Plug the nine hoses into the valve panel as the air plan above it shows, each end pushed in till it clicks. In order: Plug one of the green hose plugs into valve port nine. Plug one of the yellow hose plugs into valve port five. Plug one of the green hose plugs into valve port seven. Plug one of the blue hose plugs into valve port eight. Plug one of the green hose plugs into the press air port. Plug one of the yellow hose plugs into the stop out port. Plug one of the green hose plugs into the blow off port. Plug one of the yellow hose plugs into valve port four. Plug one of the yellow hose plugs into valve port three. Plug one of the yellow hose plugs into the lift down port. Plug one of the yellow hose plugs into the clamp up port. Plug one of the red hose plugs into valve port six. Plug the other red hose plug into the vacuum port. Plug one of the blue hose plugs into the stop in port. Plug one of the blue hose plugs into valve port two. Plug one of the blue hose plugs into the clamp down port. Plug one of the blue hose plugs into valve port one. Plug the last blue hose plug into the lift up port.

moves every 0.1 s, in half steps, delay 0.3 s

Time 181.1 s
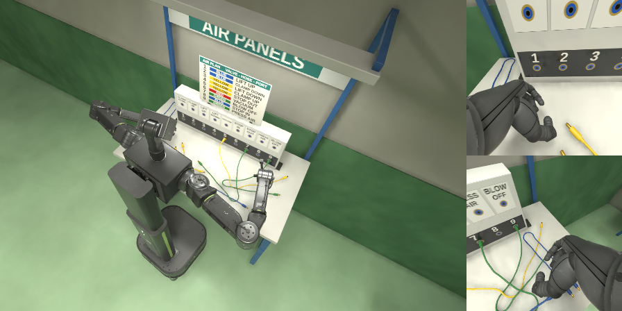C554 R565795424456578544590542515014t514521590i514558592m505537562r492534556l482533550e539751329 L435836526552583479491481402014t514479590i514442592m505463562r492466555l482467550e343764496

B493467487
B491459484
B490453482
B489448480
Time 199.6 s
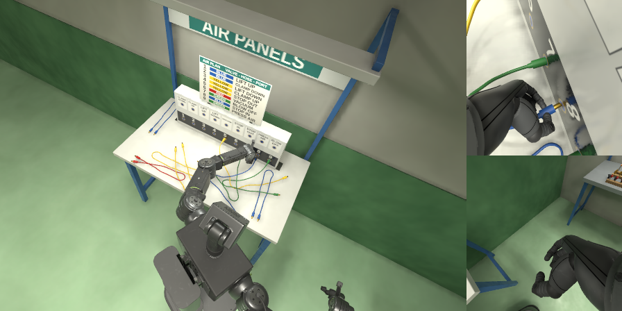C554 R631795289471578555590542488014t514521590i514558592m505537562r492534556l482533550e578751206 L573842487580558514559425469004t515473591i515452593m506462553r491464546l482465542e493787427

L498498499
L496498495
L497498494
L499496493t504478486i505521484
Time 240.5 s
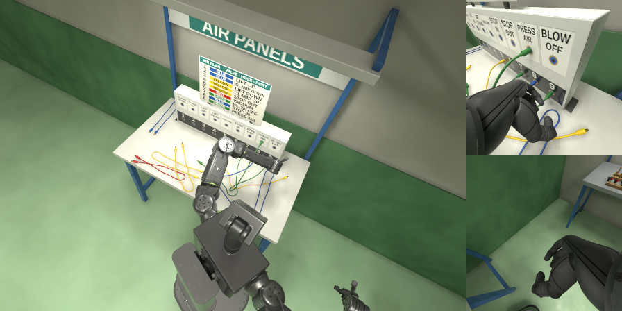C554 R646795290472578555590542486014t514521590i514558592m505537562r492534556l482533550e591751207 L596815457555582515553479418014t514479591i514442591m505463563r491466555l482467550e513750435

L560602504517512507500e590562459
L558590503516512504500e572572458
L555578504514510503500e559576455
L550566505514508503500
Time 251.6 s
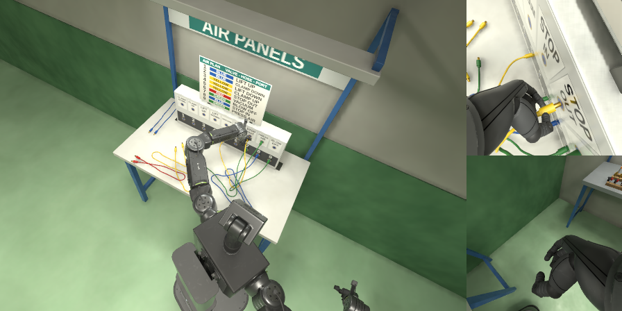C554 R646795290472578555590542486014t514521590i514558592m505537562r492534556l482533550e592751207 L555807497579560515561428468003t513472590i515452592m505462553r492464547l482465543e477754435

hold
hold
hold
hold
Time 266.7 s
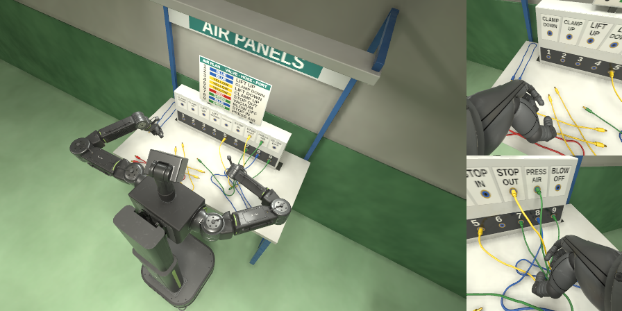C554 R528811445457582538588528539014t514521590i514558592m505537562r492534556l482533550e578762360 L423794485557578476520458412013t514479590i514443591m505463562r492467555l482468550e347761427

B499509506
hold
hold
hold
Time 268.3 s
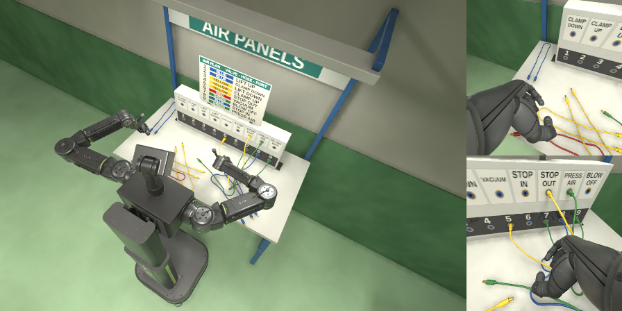C554 R510812458456583536584523550014t514521590i514558592m505537562r492534556l482533550e564761377 L407794487558579479525458413013t514479590i514443591m505463562r492467555l482468550e330761426

R436580553516478488500
R443580544514482492500
R451578534511486492500
R457576528509488496500
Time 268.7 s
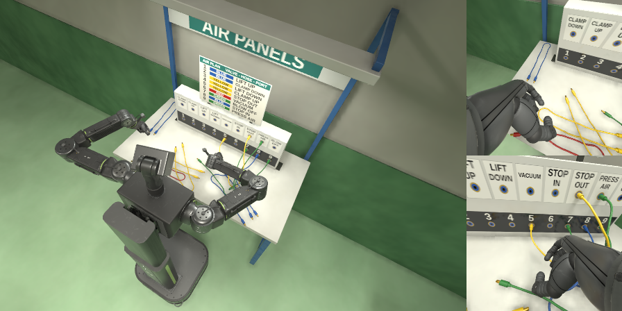C554 R498823471459584536577511563014t514521590i514558592m505537562r492534556l482533550e556766391 L407794487558579479525458413013t514479590i514443591m505463562r492467555l482468550e330762426

R459576523507490495500
R463574521506492497500
R467568518506494497500e457544519
R474552513505496498500
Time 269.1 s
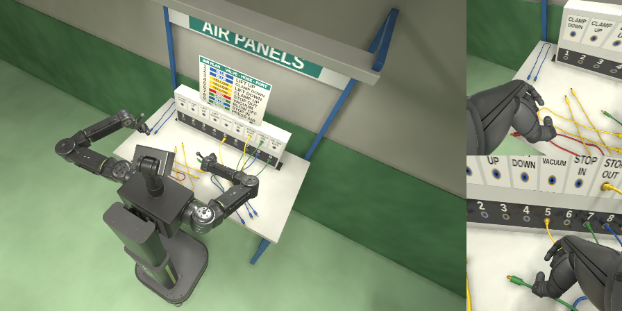C554 R490836477459583537571504570014t514521590i514558592m505537562r492534556l482533550e548777398 L407794487558579479525458413013t514479590i514443591m505463562r492467555l482468550e330762426

R482536508504496497500
R489520503
hold
hold
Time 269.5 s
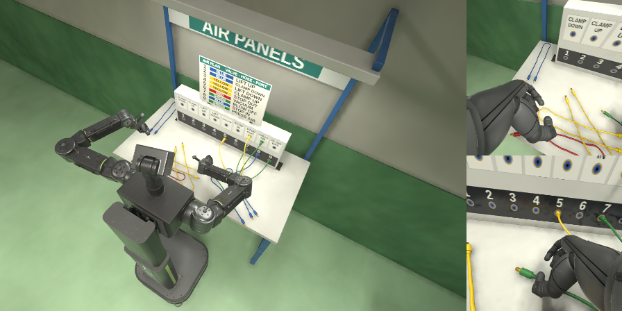C554 R484847481459583538568501573014t514521590i514558592m505537562r492534556l482533550e541784401 L407794487558578479525458413013t514479590i514443591m505463562r492467555l482468550e330762426

hold
hold
R497504501502502501500
R493512505
R487524511502504501500
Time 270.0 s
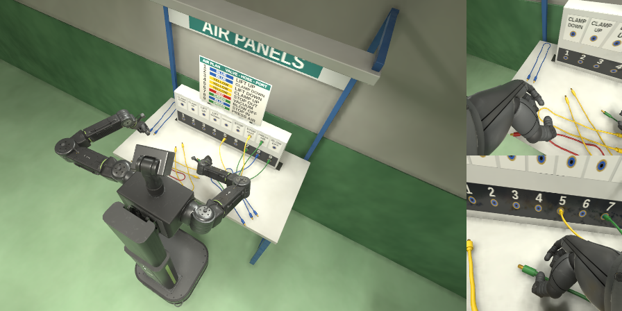C554 R483849481459583538568500574014t514521590i514558592m505537562r492534556l482533550e539786401 L407794487558578479525458413013t514479590i514443591m505463562r492467555l482468550e330762426

R482534515500506500500
R483538514500506500500
R484534512
R490526506
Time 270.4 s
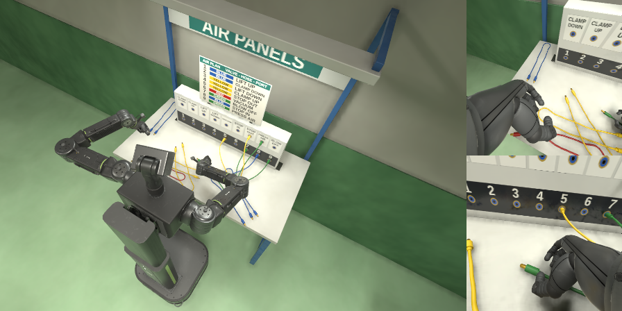C554 R482852483459583539569500572014t514521590i514558592m505537562r492534556l482533550e537788402 L407794487558578479525458413013t514479590i514443591m505463562r492467555l482468550e330762426

R496516503
hold
hold
hold
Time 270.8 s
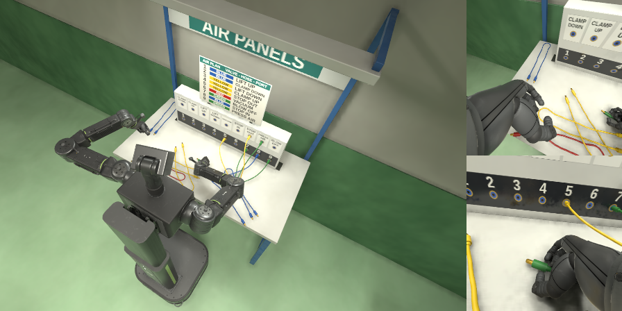C554 R479857485460583540570500571014t514521590i514558592m505537562r492534556l482533550e532792403 L407794487558578479525458413013t514479590i514443591m505463562r492467555l482468550e330762426

Rt500505500i500495500
hold
Ri500495500
Ri500495500
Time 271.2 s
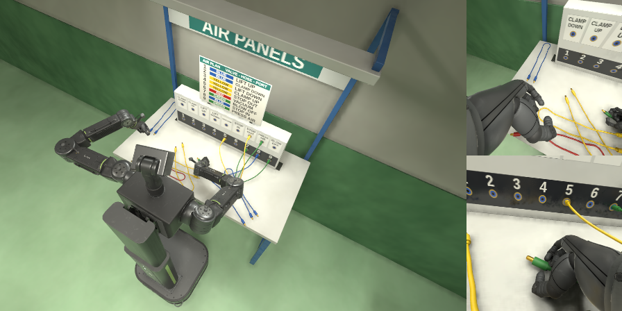C554 R479858485460583540570500571014t514521590i514558592m505537562r492534556l482533550e531793403 L407794487558578479525458413013t514479590i514443591m505463562r492467555l482468550e330761426

Rt500501500i500495500
Rt500502500i500499500
Rt500503500
Rt501507497i502491495m500500499r500500499l500500499
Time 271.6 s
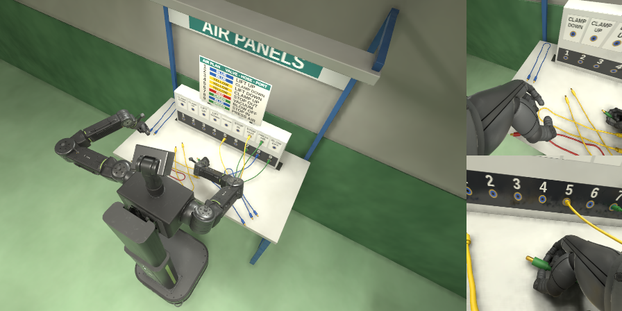C554 R479858485460583540570500571006t514526590i515552592m505537562r492534556l482533550e531793403 L407794487558578479525458413013t514479590i514443591m505463562r492467555l482468550e330762426

Rt502515492i504483490m500500497r500500497l501500498
Rt503521486i505478484
R499494497i505479485m500500497r500500498l501500498e500492504
R499484497m500500497r500500498l501500498e502488505
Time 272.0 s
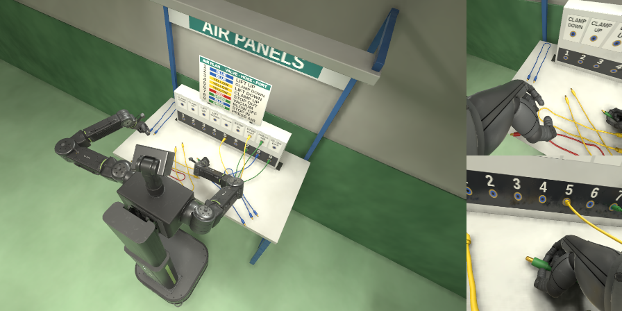C554 R479858485460583540570500571004t514527591i515551592m505537562r492534555l482533550e531793403 L407794487558578479525458413013t514479590i514443591m505463562r492467555l482468550e330762426

R501466498r500500498e508480507
R501450498t503521487i505479485m500500497r500500498l500500498e512474507
R501444498e515470506
R502450497m500500498r499500498l500500498e513474505
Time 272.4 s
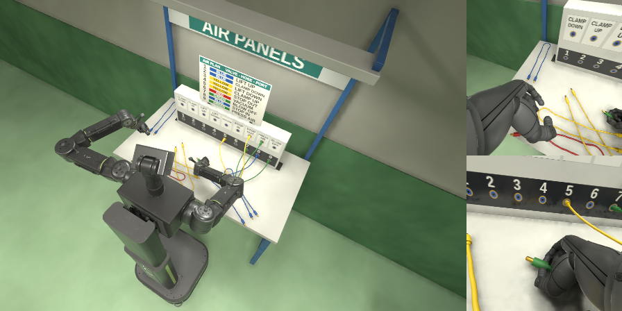C554 R479857485460583540570500571002t515528590i515549591m505537557r492534552l483533547e532792404 L407794487558578479525458413013t514479590i514443591m505463562r492467555l482468550e330761426

R502466497e510482503
Rm500501498r500500498l500501498e503490502
R501492498
hold
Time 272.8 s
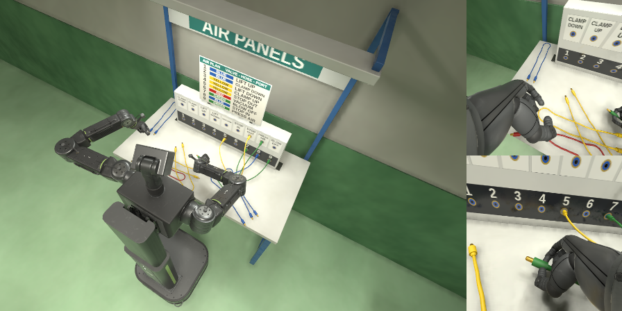C554 R479848485460583540571500571002t515529590i515549591m505537555r492534550l482533545e534788404 L407794487558578479525458413013t514479590i514443591m505463562r492467555l482468550e330761426

Rr500501499l500501499
hold
R500496496
R506492485500502500500
R513484468r499501499l500501500
R525472443499502502500
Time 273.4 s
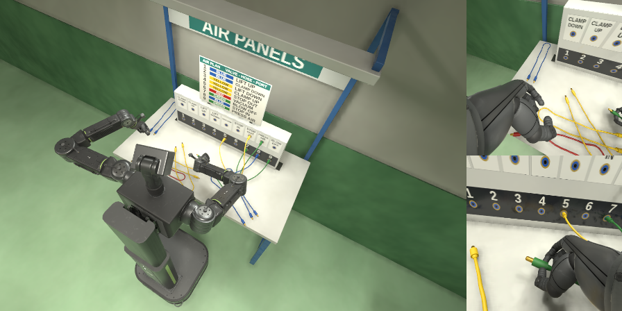C554 R479847485460583540570500571002t515529590i515549591m505538553r492534548l482534543e535786404 L407794487558578479525458413013t514479590i514443591m505463562r492467555l482468550e330761426

R538462420499502502500e564480456
R549454404499504502500e575472444
R556450396499504502500e578466434
R561446395499506502500e576464426
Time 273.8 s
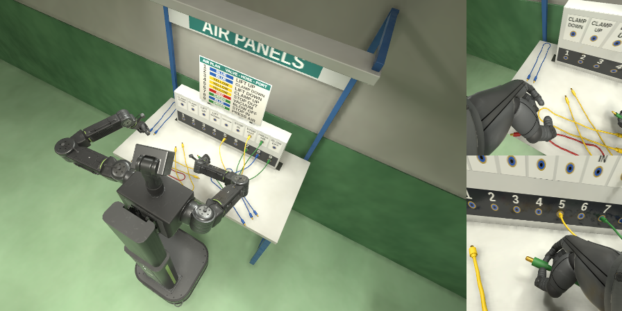C554 R481845481461583540571500570002t515529590i515549591m505538553r491535547l482535543e538786402 L407794487558578479525458413013t514479590i514443591m505463562r492467555l482468550e330761426

R566448395496506503500e575462416
R572448396496506503500e571460407
R576448398496506503500e567456398
R580446403496508503500
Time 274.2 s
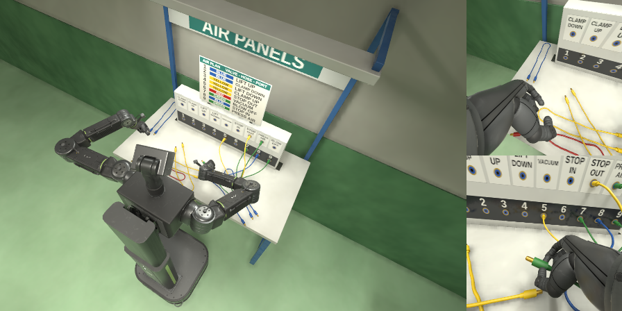C554 R489838467461582541573501569002t515529590i515549591m505538553r491535547l482535543e552781391 L407794487558578479525458413013t514479590i514443591m505463562r492467555l482468550e330761426

R582446406495510504500
R587448411495512504500
R591448416494514506500e533448363
R595448420494516506500
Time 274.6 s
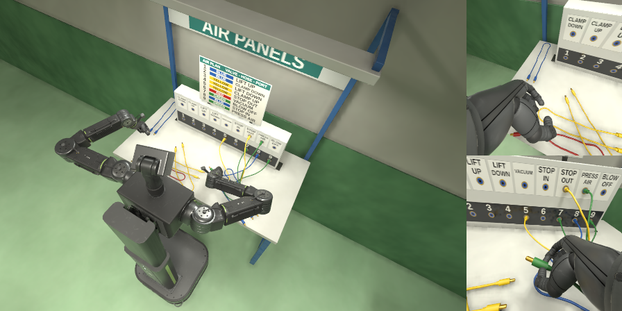C554 R503828448461583541576503565002t515529590i515549591m505538553r491535547l482535543e563774375 L407794487558578479525458413013t514479590i514443591m505463562r492467555l482468550e330762426

R602450429492518507500
R605450435491522509500
R610450443491524511500
R613450453492530514500
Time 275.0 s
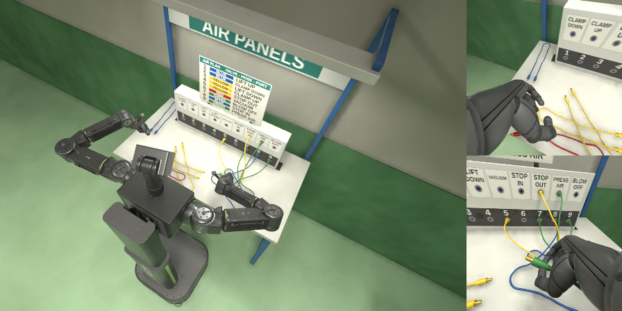C554 R516820435462583542580506560002t515529590i515549591m505538553r491535547l482535543e570766352 L407794487558578479525458413013t514479590i514443591m505463562r492467555l482468550e330761426

R618452470492534514500
R620458490490542517500
R621464509488548521500
R617472533491552525500
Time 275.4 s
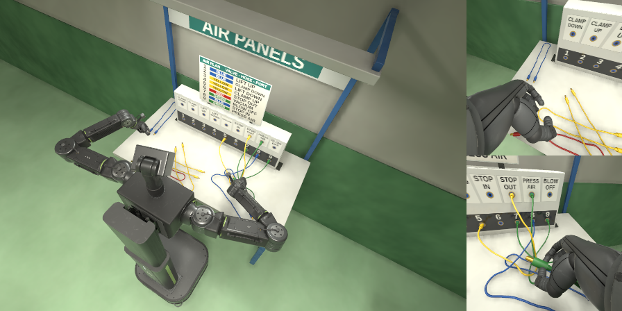C554 R536811424463582543587515547002t515529590i515549591m505538553r491535547l482535543e569760329 L407794487558578479525458413013t514479590i514443591m505463562r492467555l482468550e330761426

R610480553492556527500e515482563 Le498500499
R599488574493560528500
R586494587496560528500
R572502600499560527500
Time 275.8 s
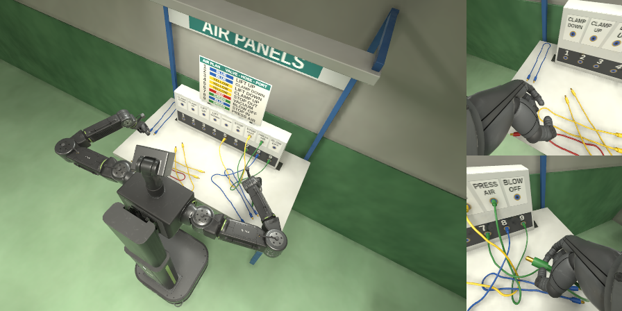C554 R557804425465581547594528522002t515529590i515549591m505538553r491535547l482535543e568758325 L407794487558578479525458413013t514479590i514443591m505463562r492467555l482468550e331761426

R560508609503558527500
R551514613504556525500e495500628
R543516611506550522500e487500626
R537514601506538515500
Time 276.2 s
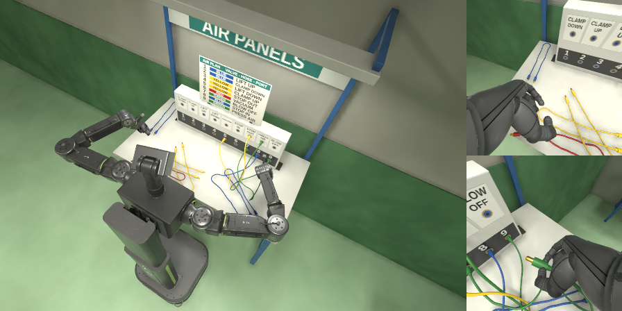C554 R573803439468577556589545489002t515529590i515549591m505538553r491535547l482535543e571756341 L407794487558579479525458413013t514479590i514443591m505463562r492467555l482468550e330761426

R535514589504526509500
R531512575503514504500
R529508562
R524506548
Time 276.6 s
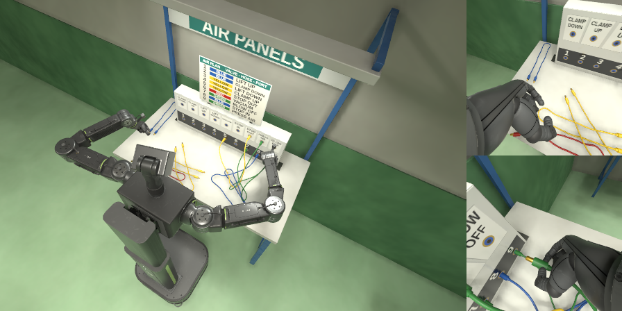C554 R581805459475571566575557466002t515529590i515549591m505538553r491535547l482535543e569756362 L407794487558579479525458413013t514479590i514443591m505463562r492467555l482468550e330761426

R518504533
R510502519
hold
R500500500
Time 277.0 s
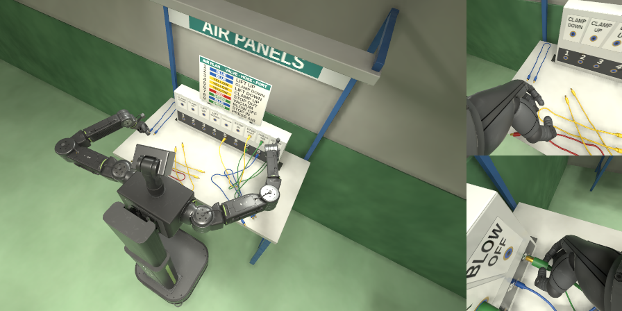C554 R587807470478570568571559462002t515529590i515549591m505538553r491535547l482535543e565757375 L407794487558579479525458413013t514479590i514443591m505463562r492467555l482468550e330761426

hold
hold
hold
hold
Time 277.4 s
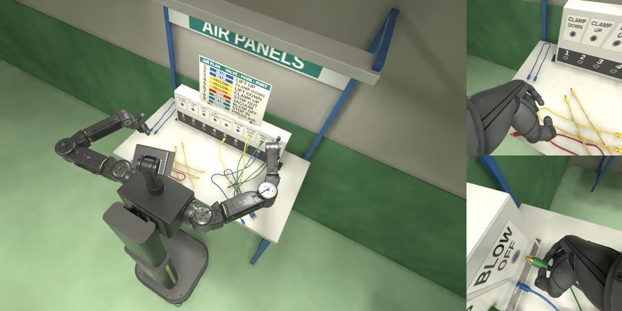C554 R588807473478570568571559462002t515529590i515549591m505538553r491535547l482535543e564758378 L407794487558578479525458413013t514479590i514443591m505463562r492467555l482468550e330761426

hold
hold
hold
R500498500
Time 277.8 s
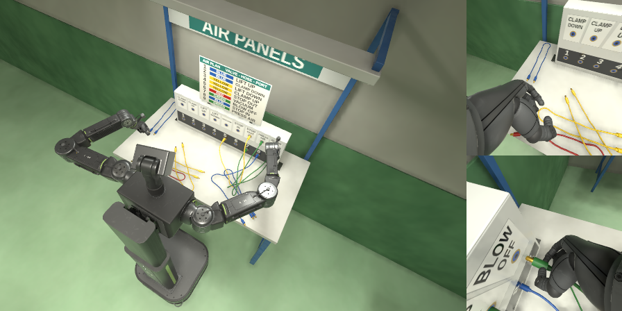C554 R588807473478570568572559462002t515529590i515549591m505538553r491535547l482535543e564758378 L407794487558578479525458413013t514479590i514443591m505463562r492467555l482468550e330761426

R500498504
R500498509
R500498512
R503498511
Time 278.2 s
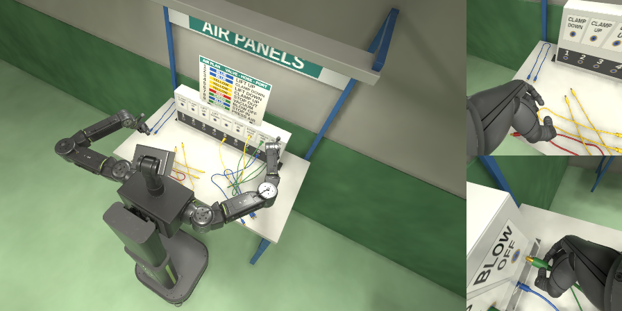C554 R588807473478570568572559462002t515529590i515549591m505538553r491535547l482535543e564758378 L407794487558578479525458413013t514479590i514443591m505463562r492467555l482468550e330761426

R506498510
R506498510
R506498510
R506498510
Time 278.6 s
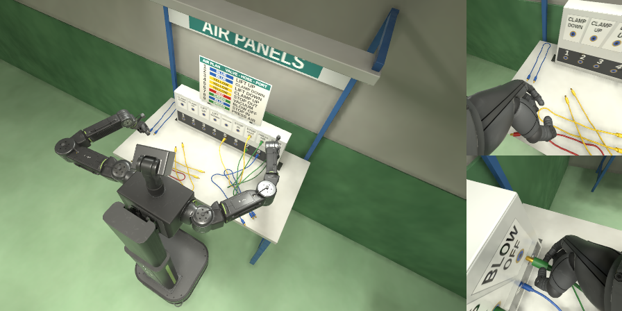C554 R588807475478570568572559462002t515529590i515549591m505538553r491535547l482535543e563758380 L407794487558578479525458413013t514479590i514443591m505463562r492467555l482468550e330761426

R505498507
hold
hold
R501500498
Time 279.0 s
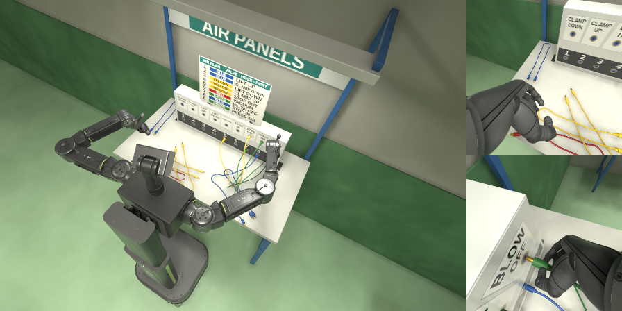C554 R589807477478570568572559462002t515529590i515549591m505538553r491535547l482535543e561758383 L407794487558578479525458413013t514479590i514443591m505463562r492467555l482468550e330761426

hold
hold
hold
R501496498
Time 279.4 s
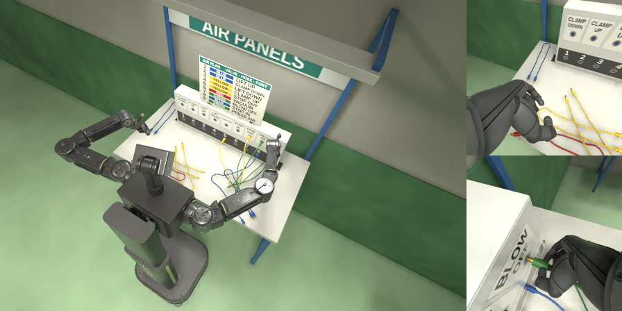C554 R589807478478570568572559462002t514529590i515549591m505538553r491535547l482535543e561759384 L407794487558578479525458413013t514479590i514443591m505463562r492467555l482468550e330761426

R503494499
R506492501
R505494503
R507494504
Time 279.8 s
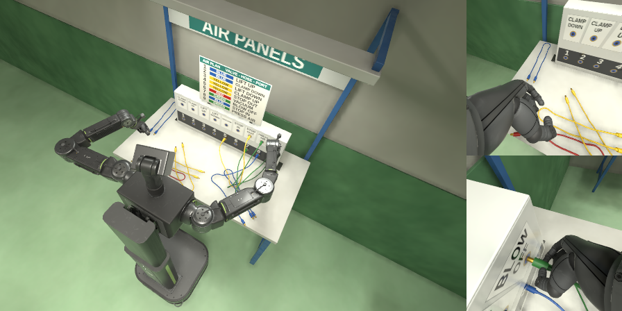C554 R590807478478570568572559462002t514529590i515549591m505538553r491535547l482535543e561759384 L407794487558578479525458413013t514479590i514443591m505463562r492467555l482468550e330761426

R506496506
R503496506
hold
hold
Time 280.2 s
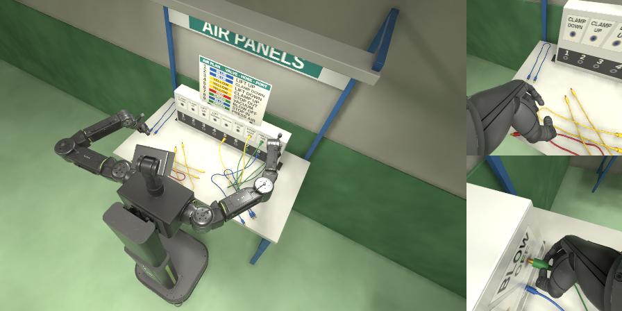C554 R591806478478570568571559462002t513529590i515549591m505538553r491535547l482535543e560759385 L407794487558578479525458413013t514479590i514443591m505463562r492467555l482468550e330761426

hold
Rt505520488i505479486r500501500
R500498500t502510495i502489494
R499498497t500499500i500499500r500499500
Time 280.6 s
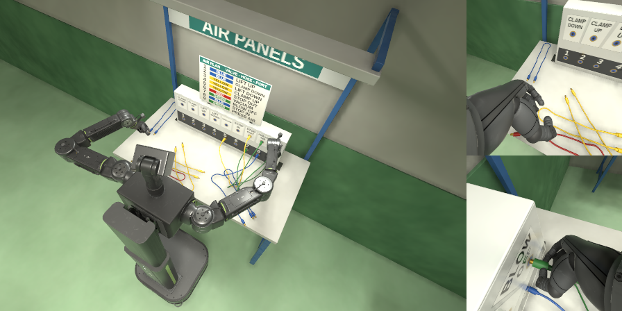C554 R591806479478570568571559462002t513529590i515549591m505538553r491535547l482535543e560759386 L407794487558578479525458413013t514479590i514443591m505463562r492467555l482468550e330761426

R495500493i500501500r500499500
R492500486t500499500i500501500
R489500482t500499499i500501499
R487500479t500497499i500502499
Ri500502499
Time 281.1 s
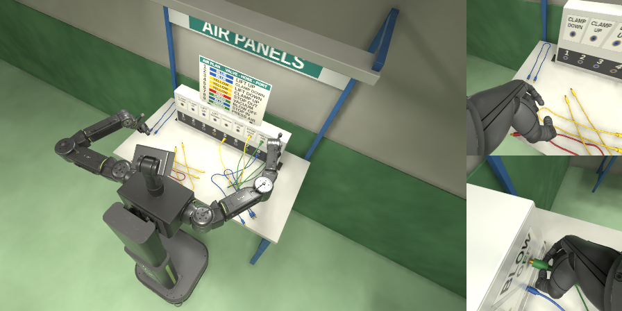C554 R591806479478570568572559462005t513527590i515551592m505538553r491535547l482536543e560759385 L407794487558578479525458413013t514479590i514443591m505463562r492467555l482468550e330761426

R494500490t500499500i500502500m500500501r500500501l500500501
Rt501500501m500499504r500500503l500498502e502494501
Rt502501501i500498500m500499509r500499508l501497507
Rt501504501i500495500
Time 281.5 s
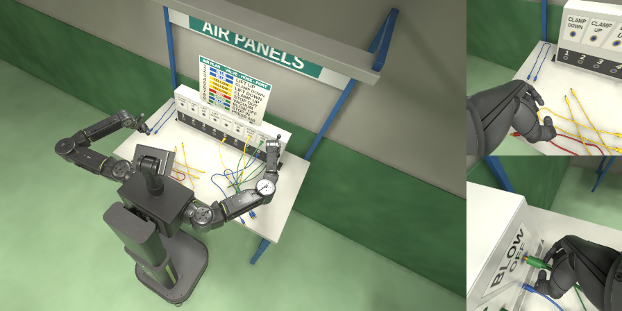C554 R589806476479570568572559462009t513524589i515553591m505538553r491535547l482536543e562758382 L407794487558578479525458413013t514479590i514443591m505463562r492467555l482468550e330761426

Rm500500505
Rt500504500i500495500
Ri501495500
Ri501495500
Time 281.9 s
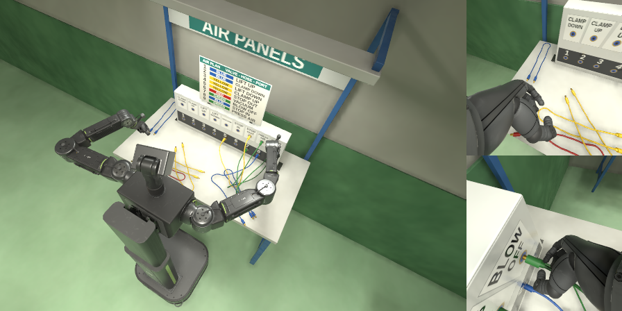C554 R589807476478570568572559462006t514525590i515552592m505536561r491534554l482532549e562758381 L407794487558578479525458413013t514479590i514443591m505463562r492467555l482468550e330761426

Rt500503500i500500499
Rt501503498i501496497
Rt502510494i502489493m500500498r500500498l500501498
Rt502516490i503483489m500500497l501500498
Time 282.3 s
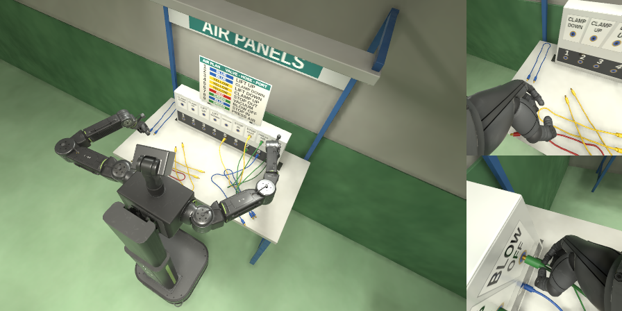C554 R589807476478570568572559462000t514529591i516547592m505536562r491534555l482532550e562758381 L407794487558578479525458413013t514479590i514443591m505463562r492467555l482468550e330761426

R501498498t502517490i503483489r500500498l501500498
R503496502m500500497r500500498l501500498
R505496507r500500498
R508496511i504483488m500500497r500500498l500500498
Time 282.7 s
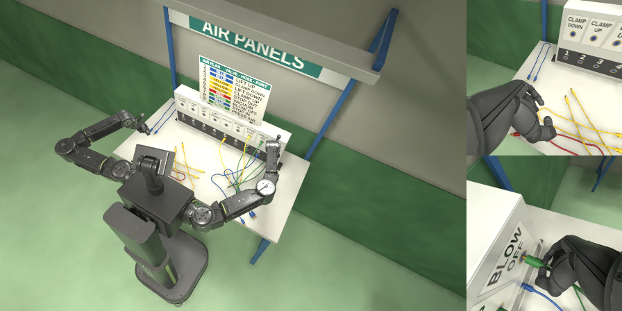C554 R589807476478570568572559462000t515530590i516546591m505537561r491534554l482533548e562758381 L407794487558578479525458413013t514479590i514443591m505463562r492467555l482468550e330761426

R507496516t503517490r500500498l500500498
R510496519
R509498521m500500498r500500498l500500498
R510498519
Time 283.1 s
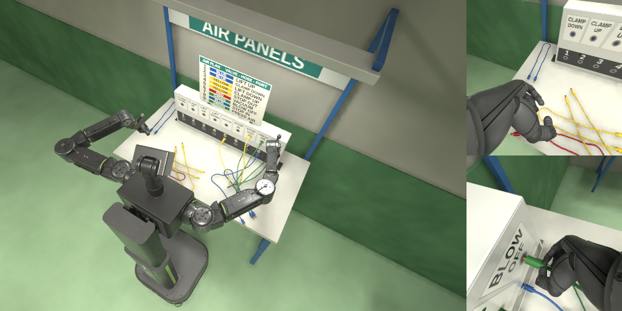C554 R589806476478570568571559462000t514530590i516546591m505537557r492534552l483533546e561758383 L407794487558578479525458413013t514479590i514443591m505463562r492467555l482468550e330761426

hold
Rm500501498r500501498l500501499
hold
hold
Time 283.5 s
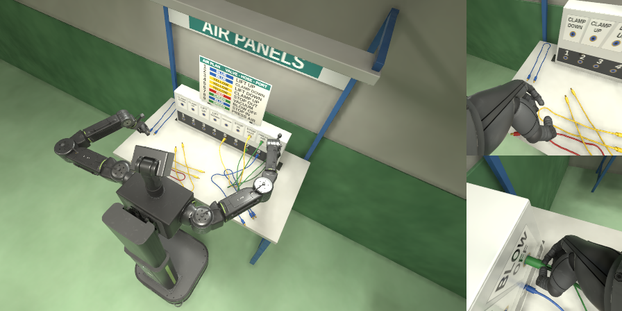C554 R590806478478570568571559462000t514531590i516546591m505537555r492534549l482533544e560758385 L407794487558578479525458413013t514479590i514443591m505463562r492467555l482468550e331761426

R503498504t503515492i503485490r500501500
R498498495t502506497i501495496m500499504r500500502l500500503
R500494491t501495501i499507499m500500505r500499504l500499505
R502488488t501490501i499512500m500499508r500499507
R507480476t500489502i498512501
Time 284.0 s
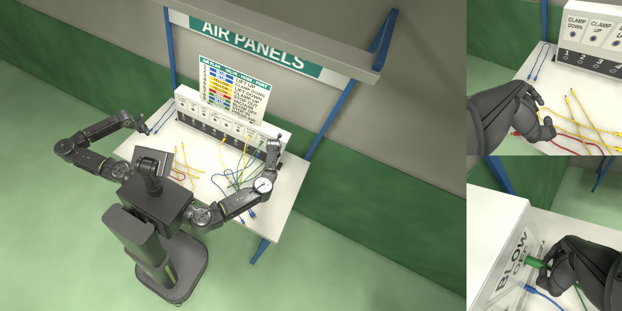C554 R590806478479570568571559462000t514531590i516546592m505538553r492535548l482534543e560758385 L407794486558578479525458413013t514479590i514443591m505463562r492467555l482468550e330761426

R504472461t500492501i499507501m500500504l500500501
R493472439t500498500i500502500l501500501
R476476420l501500501
R456484407499494497500i500499500l500500502e533484400
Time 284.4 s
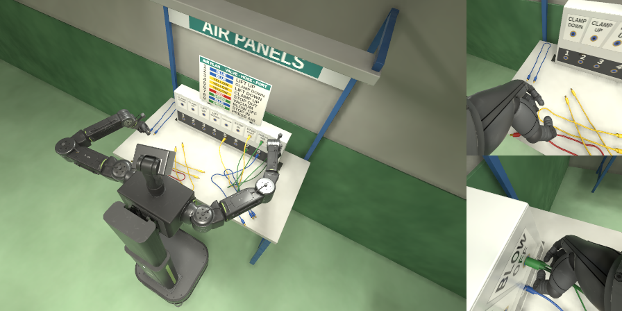C554 R590805477478570568572559462011t514522591i514556591m505536561r492534554l482533548e562757382 L407794488558578479525458413013t514479590i514443591m505463562r492467555l482468550e330761426

R436488402498488495500t500501500l500500501
R410494411494476485500
R387502427492464477500
R369510447491454467500
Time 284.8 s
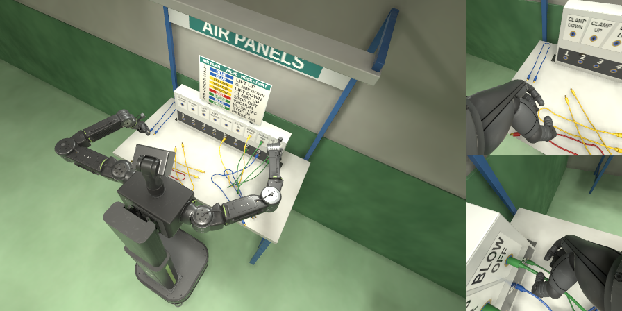C554 R588801465479570568572558463015t514520591i514558591m505537562r492534555l482533549e567755369 L407794487558578479525458413013t514479590i514443591m505463562r492467555l482468550e330761426

R358518466493446464500e501498489
R356526483496442459500e497500517
R356536499498440458500e496502537
R361548518503440458500e490514563
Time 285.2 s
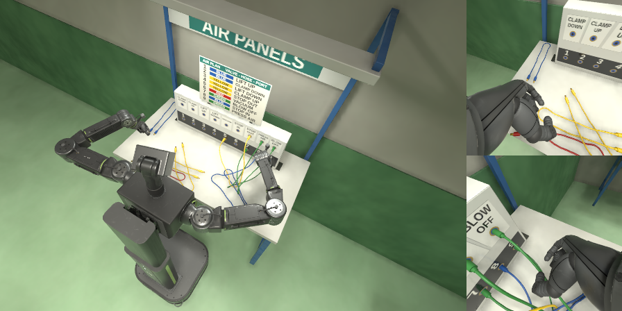C554 R571801452477575562584547474014t514521591i514558592m505537562r492534555l482533550e570754356 L407794487558578479525458413013t514479590i514443591m505463562r492467555l482468550e330761426

R368556536506442460500e484524582
R383562553511446465500e478530593
R399566561512450470500
R426556555510462478500
